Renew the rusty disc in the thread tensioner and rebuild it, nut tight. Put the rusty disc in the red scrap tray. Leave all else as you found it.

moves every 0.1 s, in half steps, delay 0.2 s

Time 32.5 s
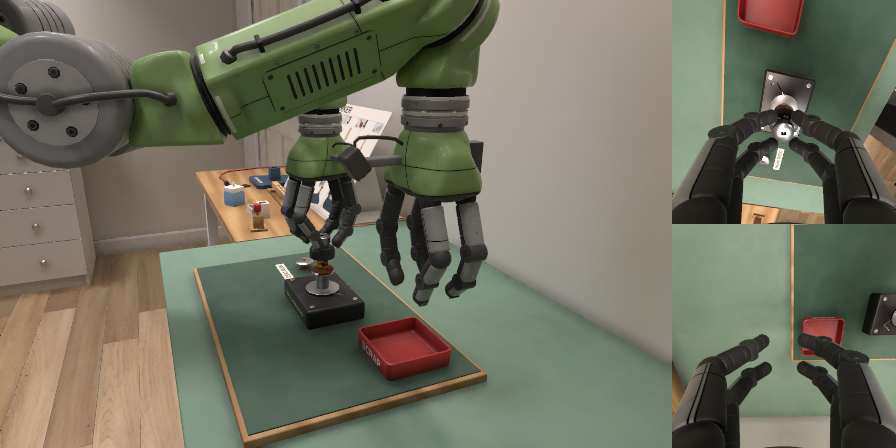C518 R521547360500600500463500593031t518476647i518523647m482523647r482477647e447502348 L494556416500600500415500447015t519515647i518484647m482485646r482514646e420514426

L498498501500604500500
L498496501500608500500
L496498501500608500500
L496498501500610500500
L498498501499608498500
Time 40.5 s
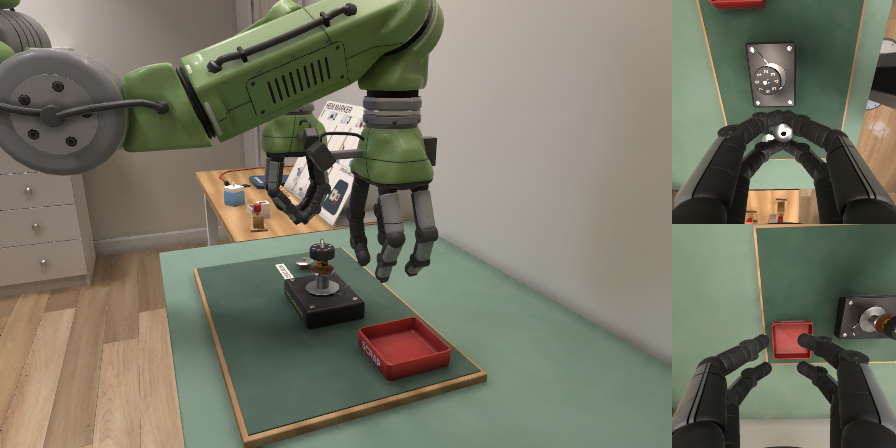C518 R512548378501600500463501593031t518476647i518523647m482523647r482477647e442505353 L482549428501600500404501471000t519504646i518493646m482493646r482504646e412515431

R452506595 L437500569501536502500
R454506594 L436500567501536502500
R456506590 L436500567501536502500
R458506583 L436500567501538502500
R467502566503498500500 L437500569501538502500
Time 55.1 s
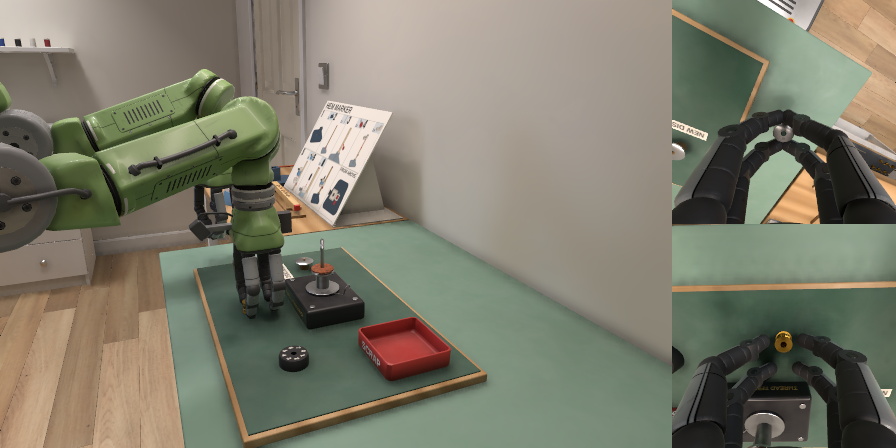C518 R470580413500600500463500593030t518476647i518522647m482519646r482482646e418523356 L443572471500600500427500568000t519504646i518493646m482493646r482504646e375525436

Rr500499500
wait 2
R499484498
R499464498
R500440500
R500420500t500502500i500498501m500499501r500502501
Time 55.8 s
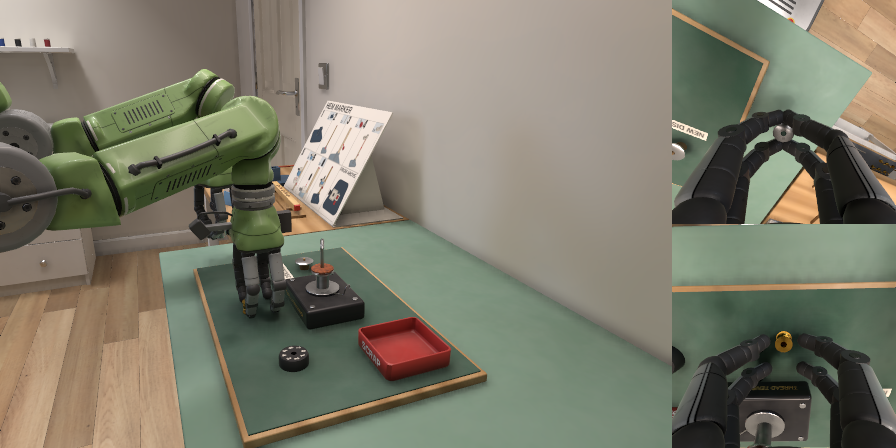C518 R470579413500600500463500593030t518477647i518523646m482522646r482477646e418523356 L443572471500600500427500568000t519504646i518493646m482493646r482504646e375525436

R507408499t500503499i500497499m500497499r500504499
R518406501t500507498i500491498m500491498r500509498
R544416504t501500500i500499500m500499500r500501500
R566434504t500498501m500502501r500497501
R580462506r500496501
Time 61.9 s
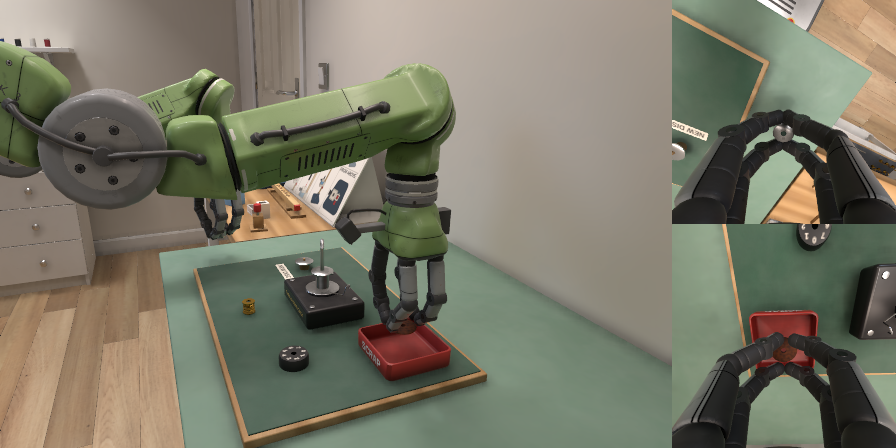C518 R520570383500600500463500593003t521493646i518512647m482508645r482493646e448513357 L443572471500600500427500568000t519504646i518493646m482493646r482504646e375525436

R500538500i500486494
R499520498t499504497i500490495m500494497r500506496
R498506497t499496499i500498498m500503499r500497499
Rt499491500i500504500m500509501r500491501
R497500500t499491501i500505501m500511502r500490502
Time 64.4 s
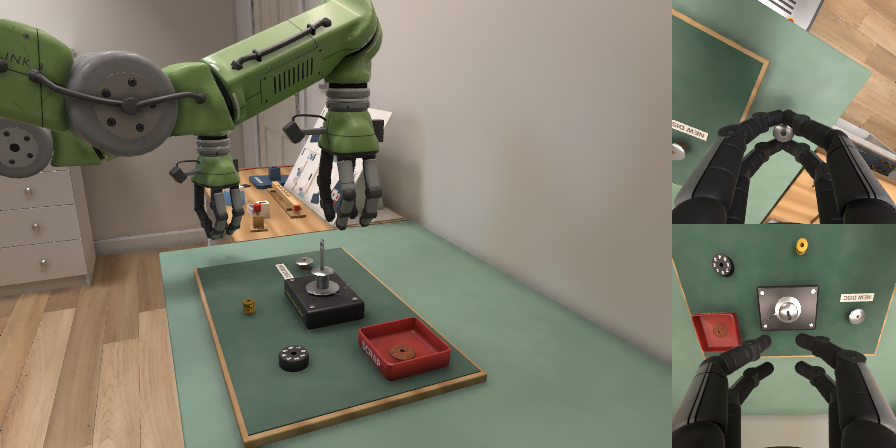C518 R502548419500600499464501593026t518479647i518521647m482521647r482479647e444505371 L443572471500600500427500568000t519504646i518493646m482493646r482504646e375525436

R451504591
R451510591
R457530581
R461554568
R476576544
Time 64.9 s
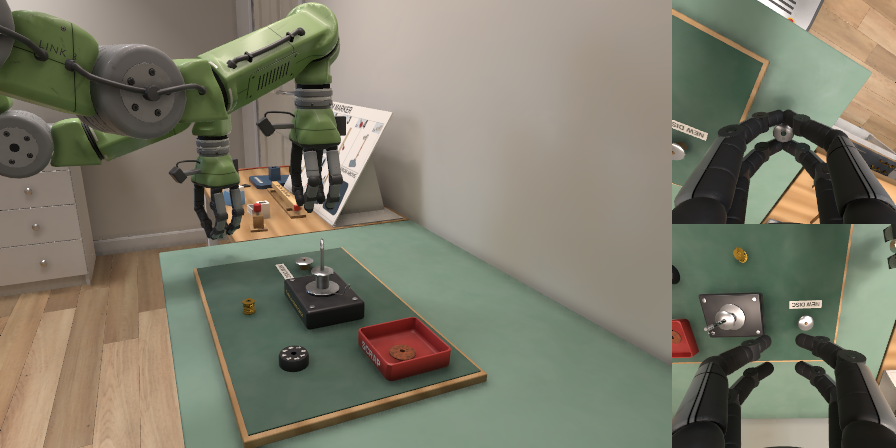C518 R489550444500600499463501593026t518479647i518521647m482521647r482479647e442503385 L443572471500600500427500568000t519504646i518493646m482493646r482504646e375525436

R487584523
R496570505
R498548497
R501524494
hold
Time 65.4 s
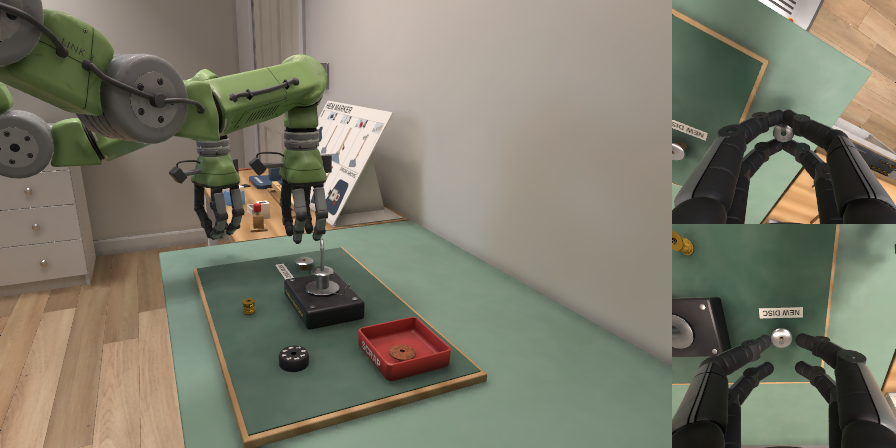C518 R485568453500600499463501593026t518479647i518521647m482521647r482479647e440505390 L443572471500600500427500568000t519504646i518493646m482493646r482504646e375525436

hold
hold
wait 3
R499498496
hold
hold
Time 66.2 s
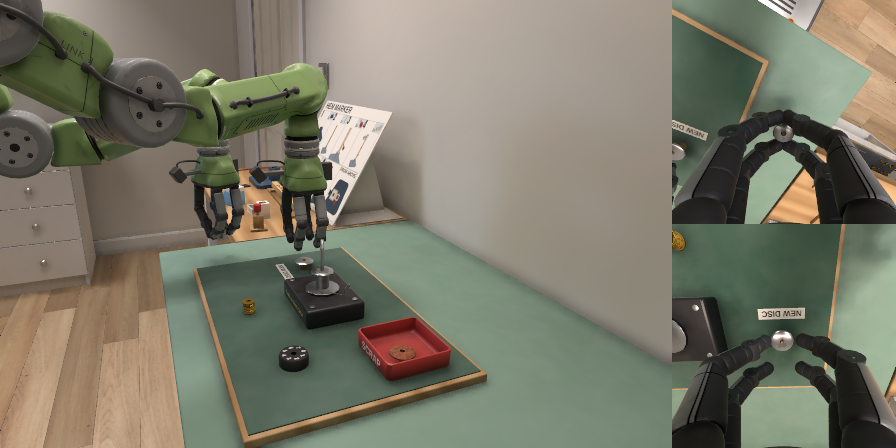C518 R485570453500600500463500593026t518479647i518521647m482521647r482479647e440506390 L443572471500600500427500568000t519504646i518493646m482493646r482504646e375525436

hold
R499514496
R498530494
R498536494
R500532497502500499500
R499520498
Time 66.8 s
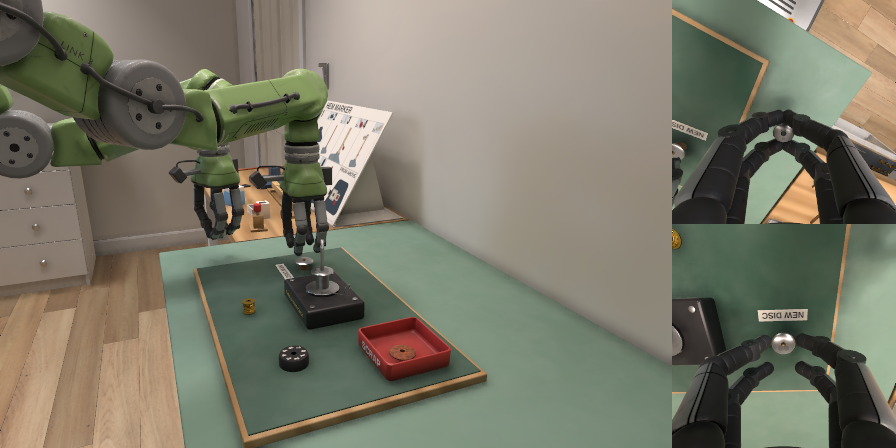C518 R485573452500600499463500593026t518479647i518521647m482521647r482479647e440507390 L443572471500600500427500568000t519504646i518493646m482493646r482504646e375525436

hold
hold
Rt500503500i500496500m500497500r500503500
Rt500505500i500494500m500494500r500505500
Rt500505500i500494500r500506500
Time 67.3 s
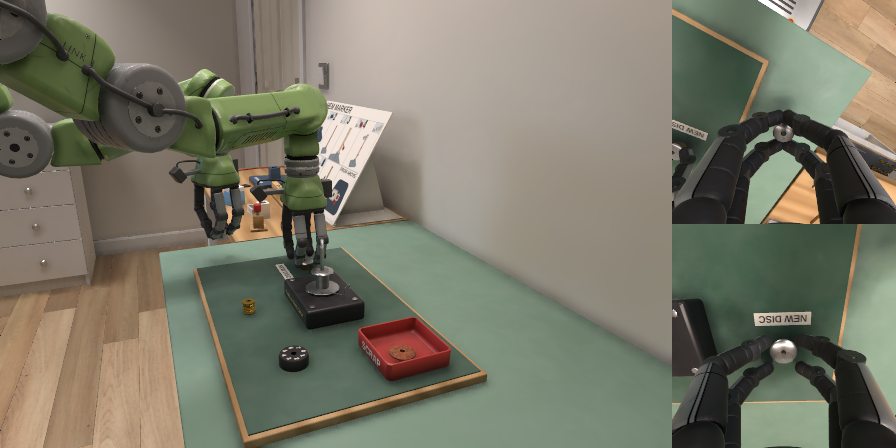C518 R485578452500600500463500593026t518479647i518521647m482521647r482479647e440507389 L443572471500600500427500568000t519504646i518493646m482493646r482504646e375525436

R500500497t500505500i500494500m500494500r500506500
Rt500505500i500494500m500494500r500506500
Rt500505500i500494500m500494500r500506500
Rt500505500i500497500m500494500r500506500
Rt500499500i500500499m500494500r500501500
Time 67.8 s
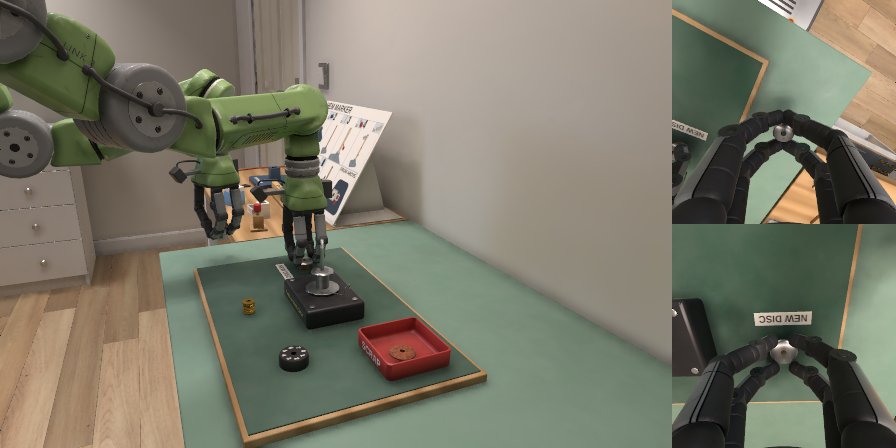C518 R485578452500600500463500593009t518487647i518512647m482512647r482487647e440507389 L443572471500600500427500568000t519504646i518493646m482493646r482504646e375525436

R498500497t500501500i500497499m500496499r500502499
Rt500504498i500492497m500493496r500507496
Rt500508497i500488496m500490495r500512495
Rt500510495i500485493m500487493r500516493
Rt500510496
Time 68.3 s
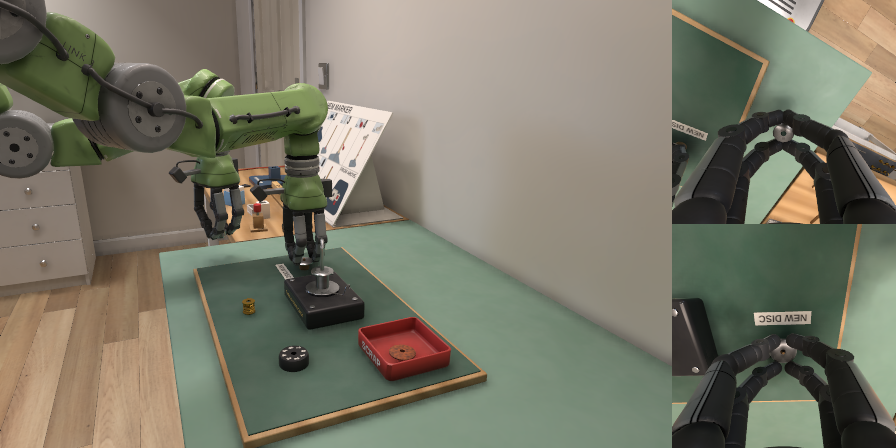C518 R485578452500600500463500593005t518489647i518510647m482508646r482489647e440507389 L443572471500600500427500568000t519504646i518493646m482493646r482504646e375525436

Ri500484493m500488494
Rr500513494
hold
hold
R498484497
R498466497
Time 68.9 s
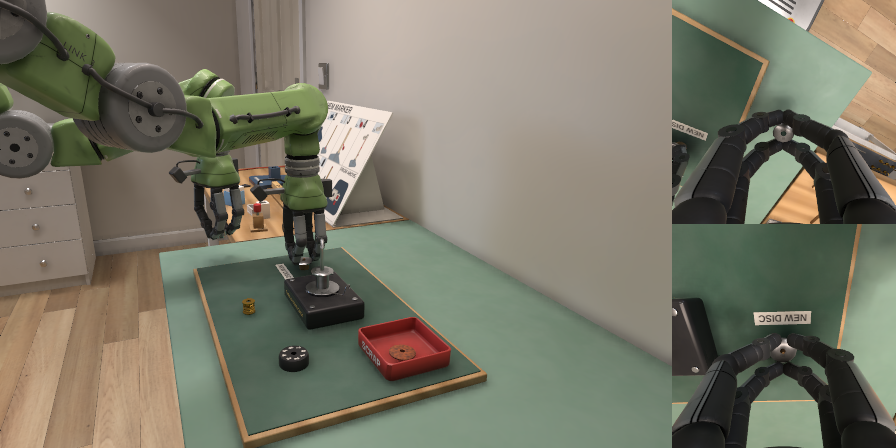C518 R485578452500600500463500593005t520490646i518511647m482505645r482493646e440507389 L443572471500600500427500568000t519504646i518493646m482493646r482504646e375525436

R498440497
R499418493t499506498i500488495m500494498r500508497
R502406483t499506497i500487494m500494497r500509496
R508406468t499507497i500486494m500492497r500510496
R514422446t499508496i500484493m500491496r500511495
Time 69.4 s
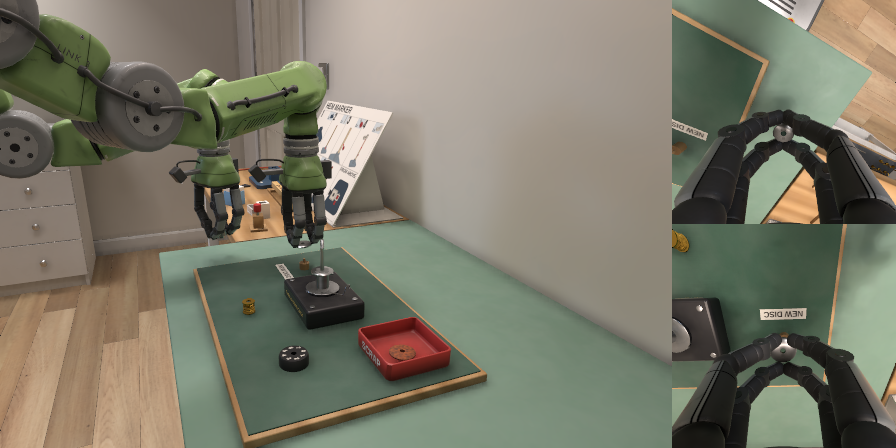C518 R485567451500600500463500593005t520490646i518511647m482505645r482493646e439507389 L443572471500600500427500568000t519504646i518493646m482493646r482504646e375525436

R518442423t499509496r500512495
R523468406r500512494
R524488400
R523500402
R521504410
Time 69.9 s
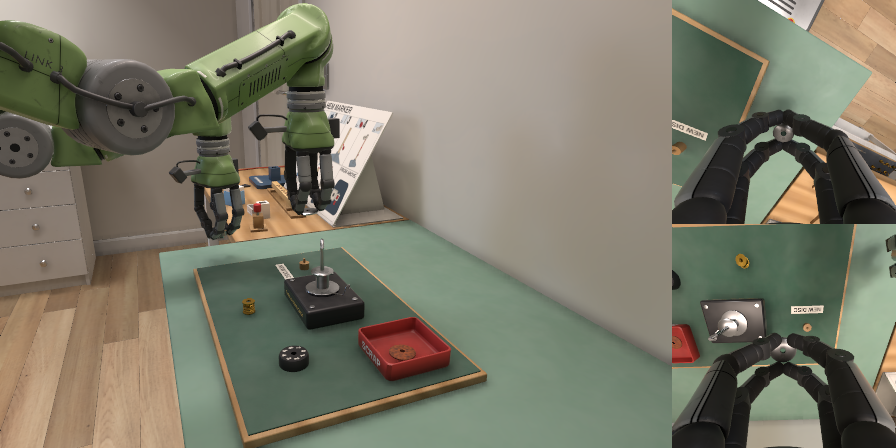C518 R489549436500600501463499593005t520490646i518511647m482505645r482493646e439507380 L443572471500600500427500568000t519504646i518493646m482493646r482504646e375525436

R517504431
R510504451
R506500475t499507497i500486494m500492497r500510496
Rt499506498i500488495m500494498r500508497
R499498498
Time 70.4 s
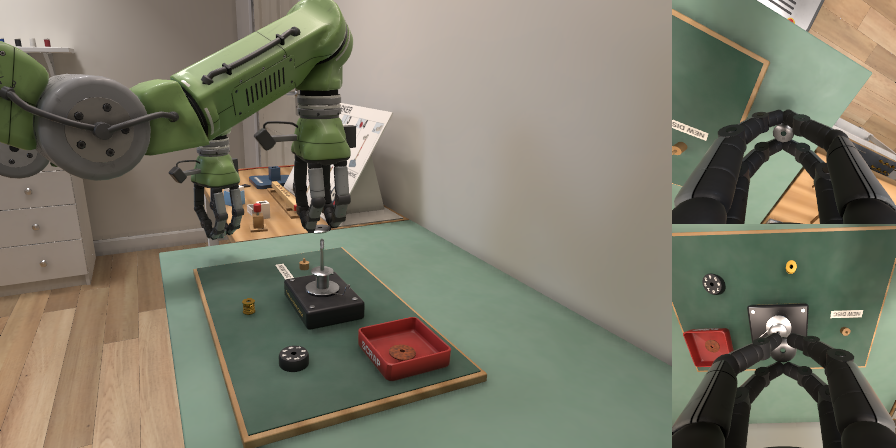C518 R494550417500600501463499593005t520491646i518511647m482505645r482493646e437510369 L443572471500600500427500568000t519504646i518493646m482493646r482504646e375525436

Rt499506497
hold
hold
L499498498
hold
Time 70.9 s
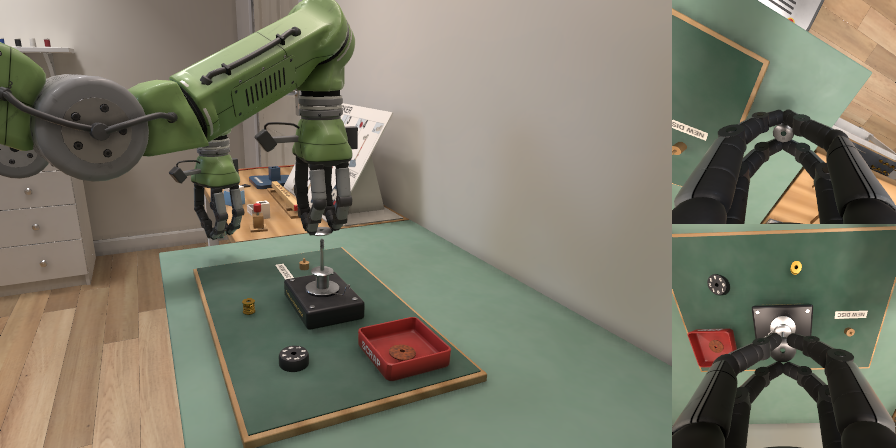C518 R494550416500600500463500593005t520490646i518511647m482505645r482492646e437510368 L443572471500600500427500568000t519504646i518493646m482493646r482504646e375525436

R497500500
hold
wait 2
R500504497
R500510497
R500516497
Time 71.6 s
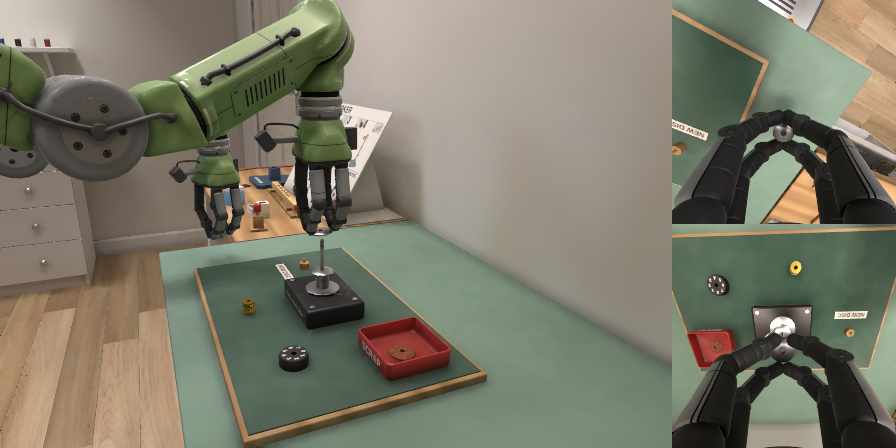C518 R494550416500600500463500593005t520490646i518511647m482505645r482493646e437510368 L443572471500600500427500568000t519504646i518493646m482493646r482504646e375525436

R499522498
R499524498
R499522498
R499512498
hold
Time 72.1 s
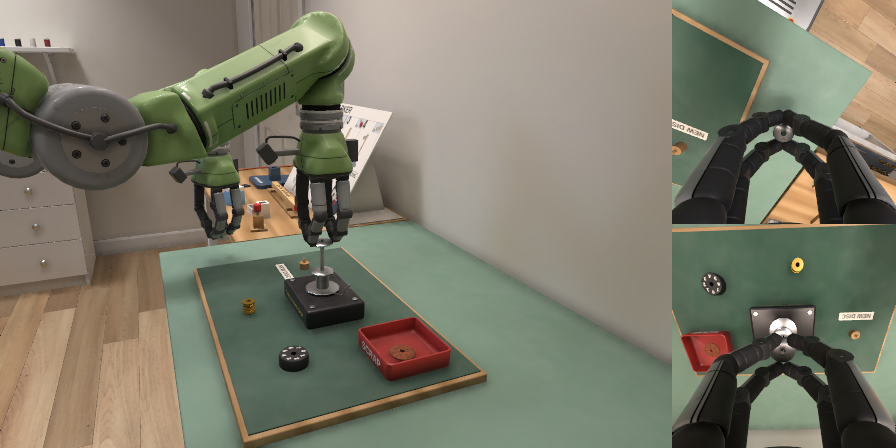C518 R494555416500600500463500593005t520490646i518511647m482505645r482493646e437512368 L443572471500600500427500568000t519504646i518493646m482493646r482504646e375525436

hold
R497516500
R497532500
R499538498
R499532498i500488495m500494497r500509496
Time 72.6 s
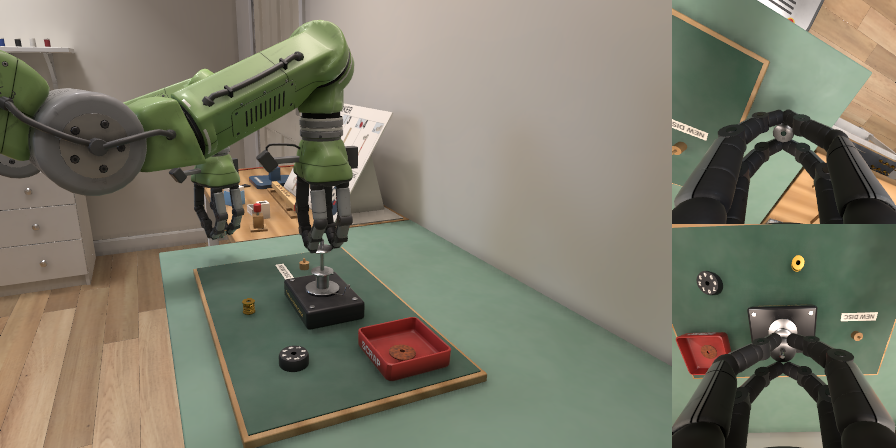C518 R494558416500600500463500593005t520490646i518511647m482505645r482492646e436514368 L443572471500600500427500568000t519504646i518493646m482493646r482504646e375525436

R499518498t499502498i500493496m500499498r500504497
R497506500t499495499i500503498m500509500r500494499
Rt499490500i500509499m500515501r500488500
Rt499490501i500511500m500514502r500487501
Ri500508501r500491501
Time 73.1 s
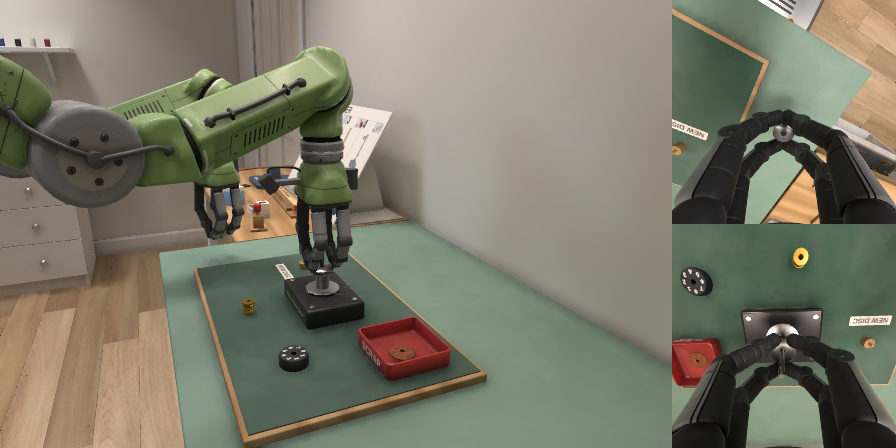C518 R494565416500600500463500593006t519489646i518511646m482507645r482491645e436516367 L443572471500600500427500568000t519504646i518493646m482493646r482504646e375525436

hold
Rm500502500r500499500
hold
hold
R499482498
R499462498
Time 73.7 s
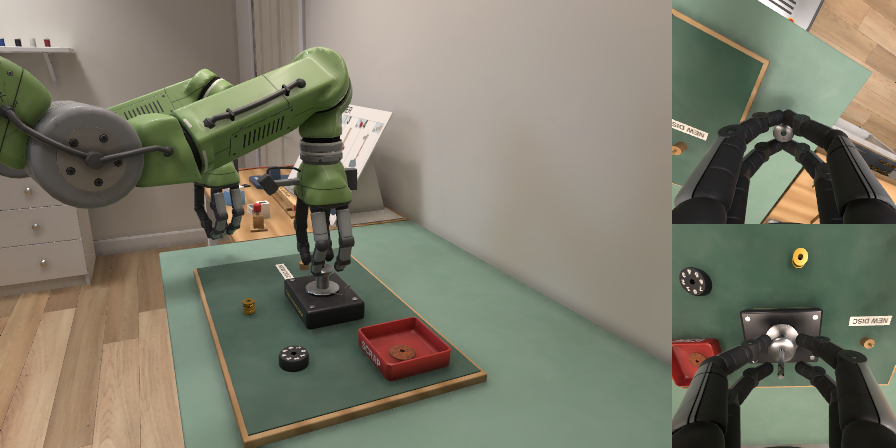C518 R494565416500600500463500593026t518479647i518521647m482521647r482479646e436516367 L443572471500600500427500568000t519504646i518493646m482493646r482504646e375525436

R499446498
R495438496t500499500i500502500m500501500r500499500
R485438497
R468446494i500501500m500501500
R435472492m500501500r500499500
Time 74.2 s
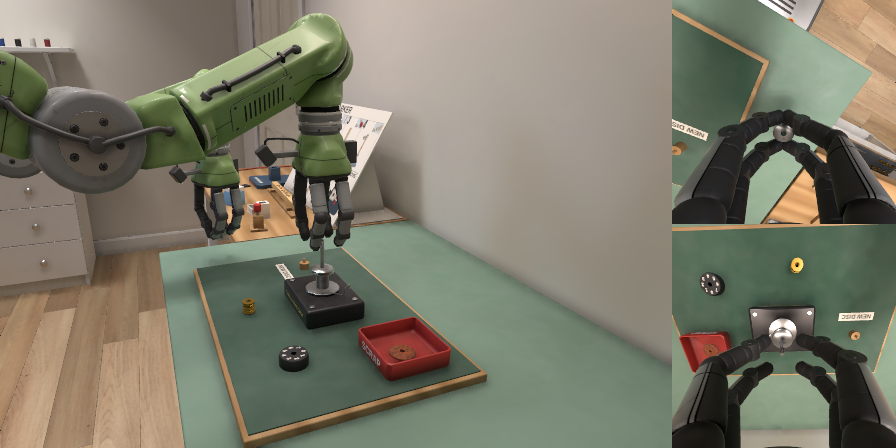C518 R494553416501600501463500593028t518478647i518522647m482521647r482479646e436513368 L443572471500600500427500568000t519504646i518493646m482493646r482504646e375525436

R410502489
R407536488
R420562488
R447582493
R475588497
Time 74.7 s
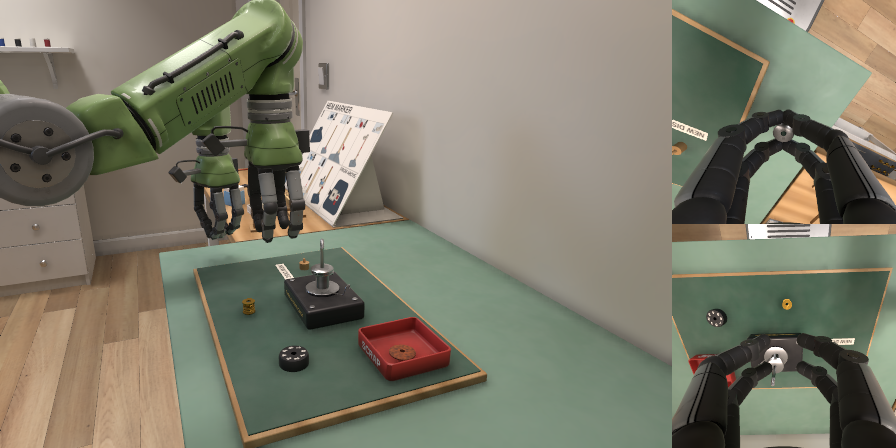C518 R475553414501600501463500593029t518478647i518523647m482522647r482478646e426514362 L442572471500600500427500568000t519504646i518493646m482493646r482504646e375525436

R492572499
R496550498
R497524500
hold
hold
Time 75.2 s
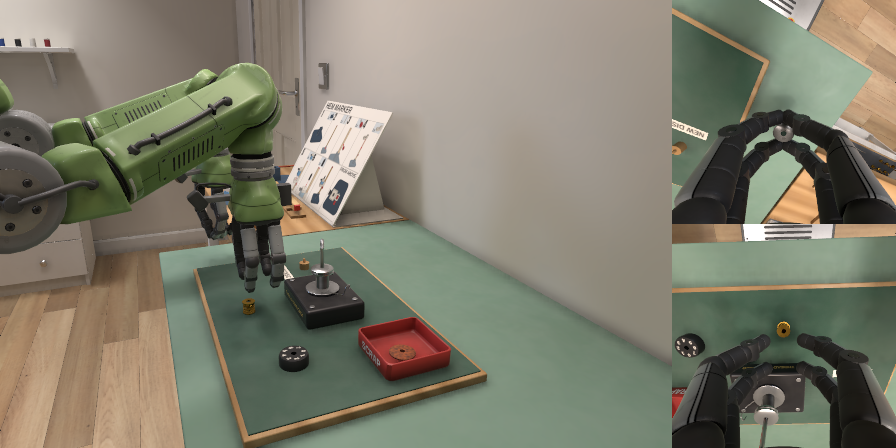C518 R470571413500600500463500593029t518478647i518523647m482523647r482477646e419524357 L443572471500600500427500568000t519504646i518493646m482493646r482504646e375525436

hold
R500516497
R500534497
R499542498
R497538500
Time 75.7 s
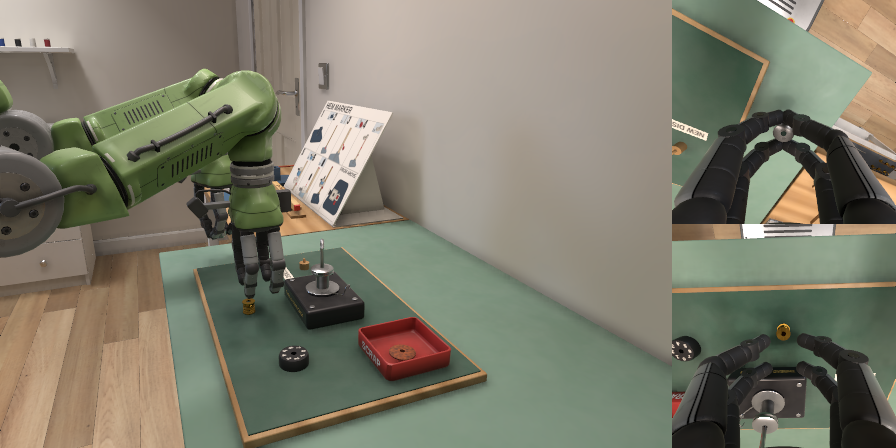C518 R470574413500600500463500593029t518478647i518523647m482523647r482477646e419525357 L443572471500600500427500568000t519504646i518493646m482493646r482504646e375525436

R499524498
R499508498
hold
Rt500503500i500497500m500497500r500502500
Rt500505500i500495500m500495500r500505500
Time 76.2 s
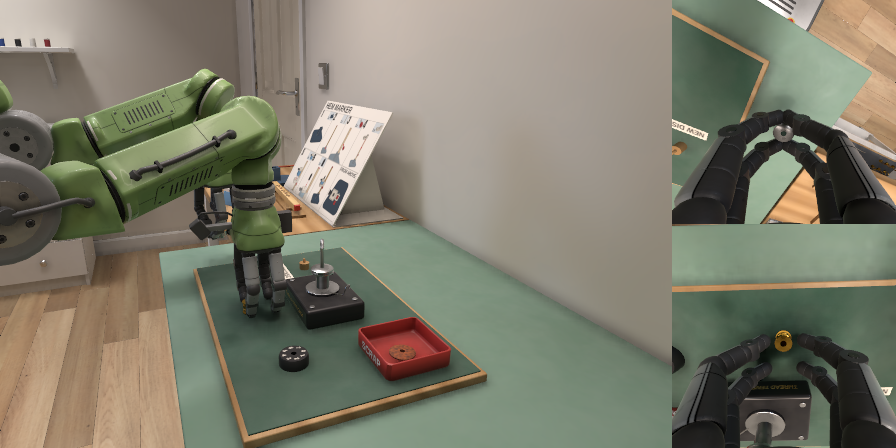C518 R470580413500600500463500593029t518478647i518523647m482523647r482477646e419527356 L443572471500600500427500568000t519504646i518493646m482493646r482504646e375525436

Rt500505500i500495500m500495500
Rt500505500i500495500m500495500r500505500
Rt500505500i500495500m500495500r500505500
Rt500505500i500495500m500495500r500505500
Rt500500499i500500499m500495500r500505500
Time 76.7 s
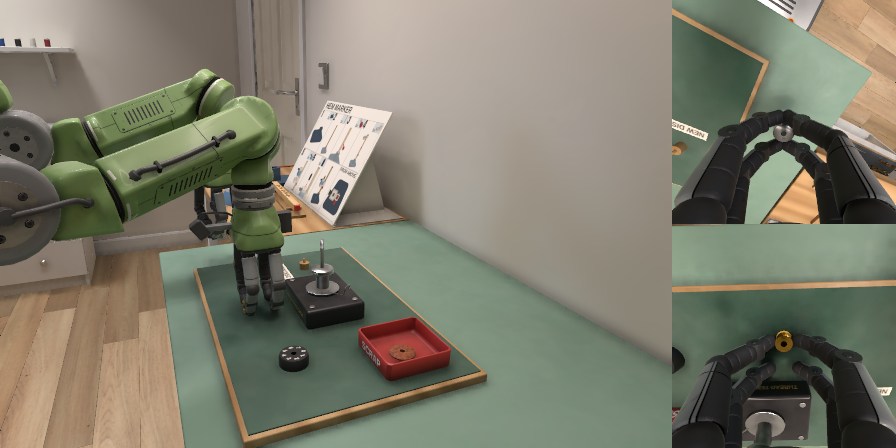C518 R470580413500600500463500593017t518484647i518517647m482517647r482483647e418527356 L443572471500600500427500568000t519504646i518493646m482493646r482504646e375525436

Rt500499499i500500499m500495500r500505500
Rm500495500r500505500
Rm500495500r500505500
Rm500495500r500505500
Rm500498500r500503500
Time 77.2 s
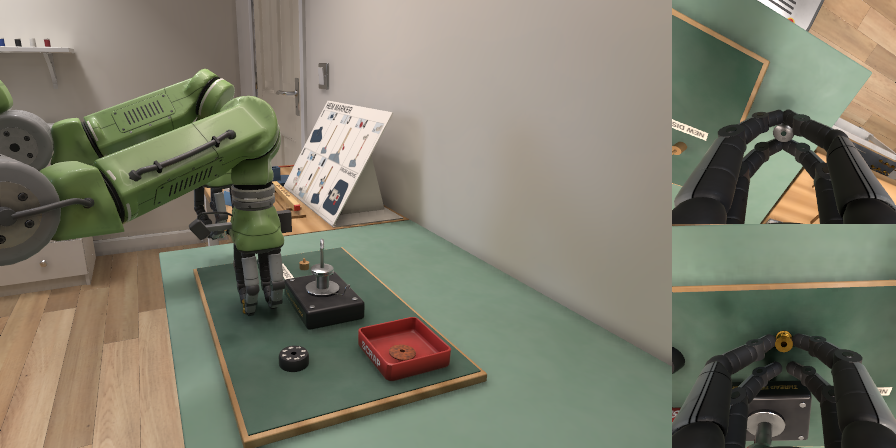C518 R470580413500600500463500593017t518484646i518517647m482509647r482491647e418527356 L443572471500600500427500568000t519504646i518493646m482493646r482504646e375525436

Rt500503499i500494498m500495497r500504497
Rt500507498i500489496m500490495r500509495
Rt500509497i500487495m500488494r500512494
hold
Rt500509497i500488496m500488495
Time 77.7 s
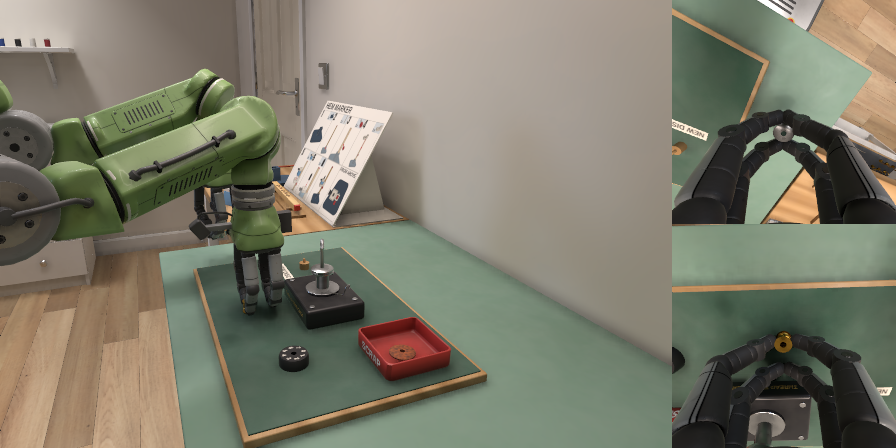C518 R470580413500600500463500593013t518485646i518515646m482505646r482494646e418527356 L443572471500600500427500568000t519504646i518493646m482493646r482504646e375525436

hold
hold
R499482498
R499462498
R499434498
R500414497
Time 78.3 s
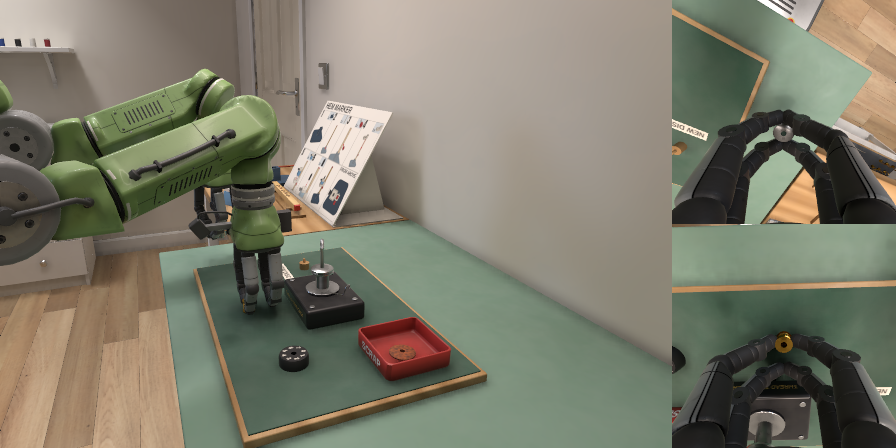C518 R470579413500600500463500593013t518486646i518515646m482505646r482494646e419526356 L443572471500600500427500568000t519504646i518493646m482493646r482504646e375525436

R511400501
R528402504
R556418507
R579440510
R591468510
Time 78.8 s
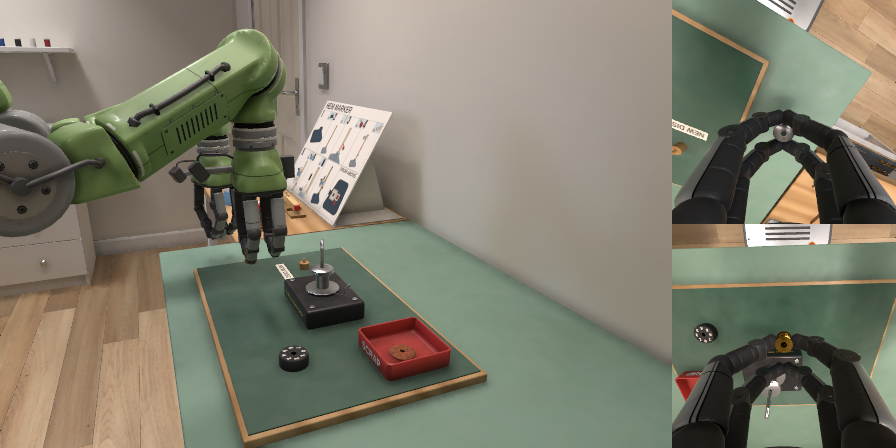C518 R473557413500600501463500593013t518486646i518515646m482505646r482494646e422519360 L443572471500600500427500568000t519504646i518493646m482493646r482504646e375525436

R590490511
R570500509
R549502505
R523502500
Re500468497
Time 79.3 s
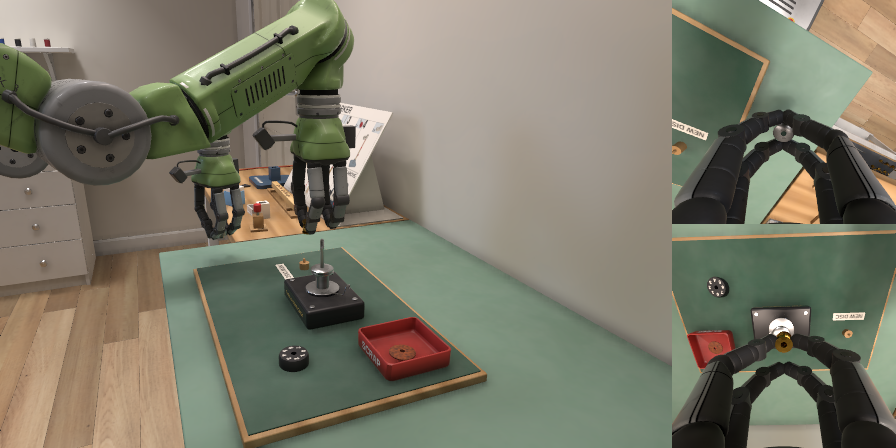C518 R494550416499600500463500593013t518486646i518515646m482505646r482494646e438511369 L443572471500600500427500568000t519504646i518493646m482493646r482504646e375525436

hold
hold
R499504498
R499512498
R499518498
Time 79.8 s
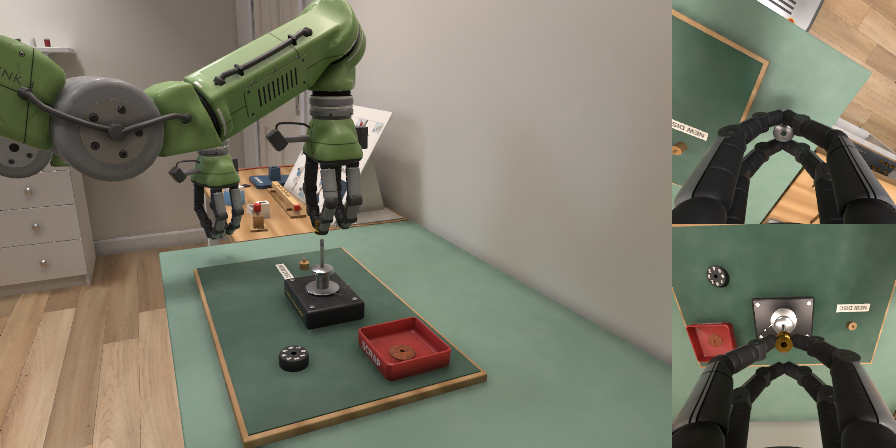C518 R498550417500600500463500593013t518486646i518515646m482505646r482494646e440511370 L443572471500600500427500568000t519504646i518493646m482493646r482504646e375525436

R497522500
R497522500
R499520498
R499512498
hold
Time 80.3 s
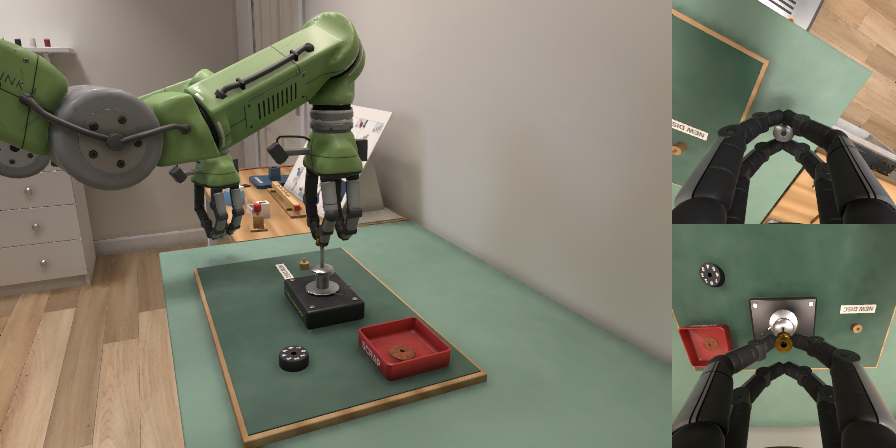C518 R498555417500600500463500593013t518486646i518515646m482505646r482494646e440513370 L443572471500600500427500568000t519504646i518493646m482493646r482504646e375525436

hold
hold
R498498497
R498496497
R498496497
hold
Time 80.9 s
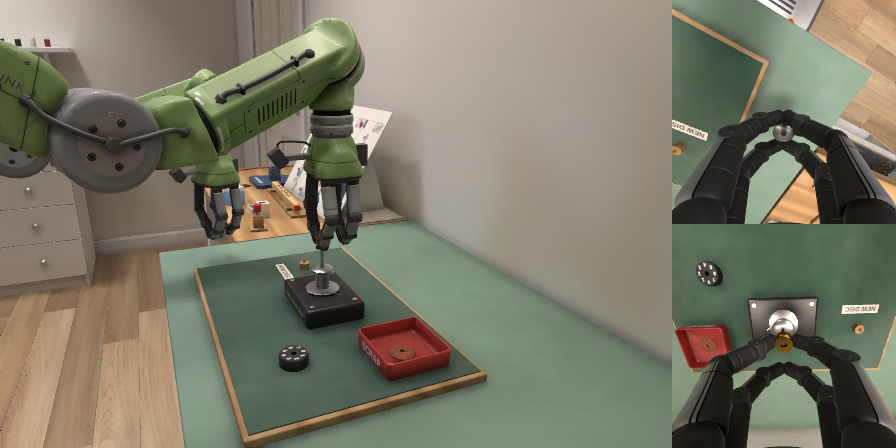C518 R498556417500600500463500593013t518486646i518515646m482505646r482494646e440513370 L443572471500600500427500568000t519504646i518493646m482493646r482504646e375525436

R499500498
R497506500
hold
hold
Rt500507497i500490497m500491495r500510496
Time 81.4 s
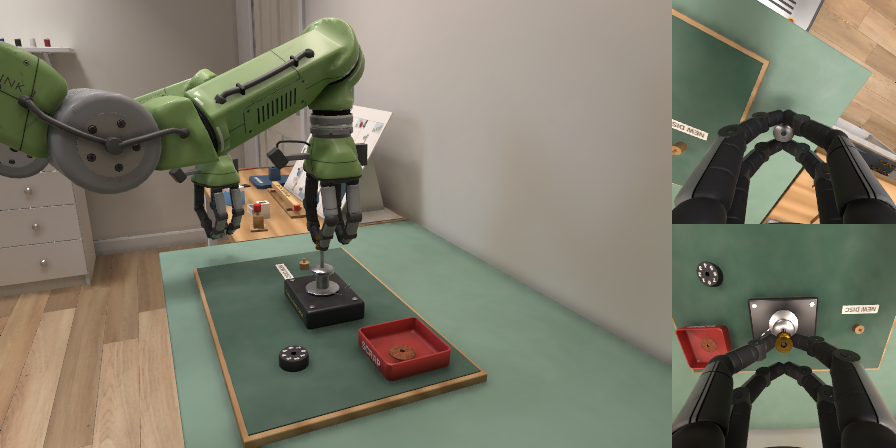C518 R497556417500600500463500593013t518486646i518515646m482505646r482494646e439514369 L443572471500600500427500568000t519504646i518493646m482493646r482504646e375525436

Rt500504498i500494498m500495497r500506498
R499502498i500496498m500496498r500504498
R499514498
R499526498i500495499
R499530498t500504499i500495499r500505498
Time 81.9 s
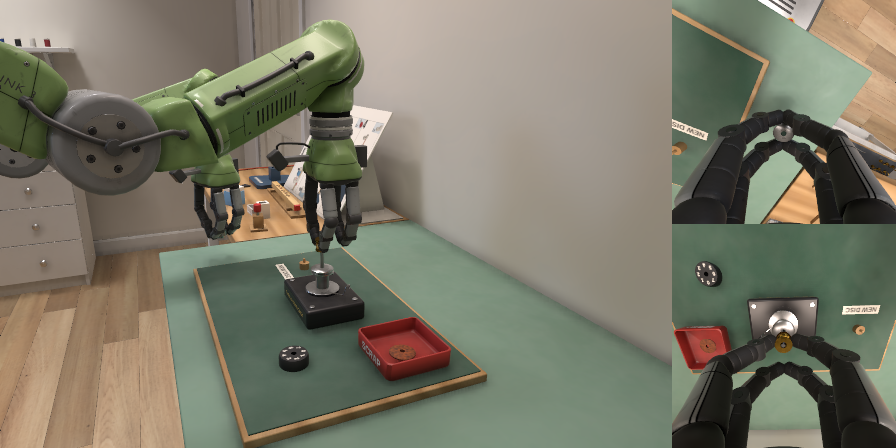C518 R497557417500600500463500593014t518485646i518515646m482506646r482494646e439514369 L443572471500600500427500568000t519504646i518493646m482493646r482504646e375525436

R499528498t500503499i500496499m500496499r500504499
R499518498t500501500i500499500m500499500r500501500
Rt500499500i500500499m500501500r500499500
Rt500499500i500501500
Rt500498500i500502500m500502500r500498500
